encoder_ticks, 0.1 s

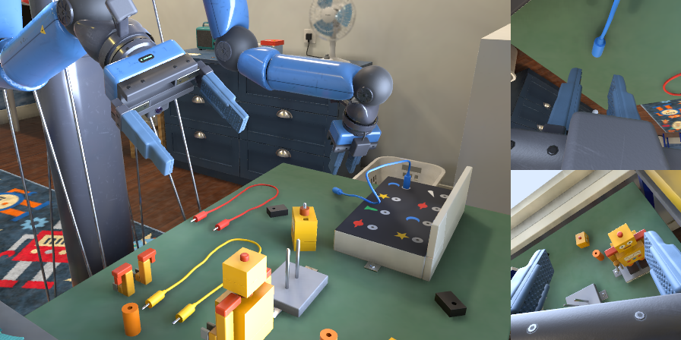R joints 4 -24 137 0 -58 -161, 456 -241 292, 82 -6 -58, -25 -93 -26, 94. L joints 0 8 80 -18 -108 -44, 412 278 78, -33 29 -90, -67 -74 0, 30. Torso joints 754. Base. Camera 768 -595 444, -52 77 -38, 83 56 0
2090,1777,3603,2045,1389,215,94,2043,2143,2959,1845,821,1546,30,754,0,0,2048

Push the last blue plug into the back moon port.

2090,1777,3602,2046,1389,215,94,2044,2143,2953,1847,828,1547,30,754,0,0,2048
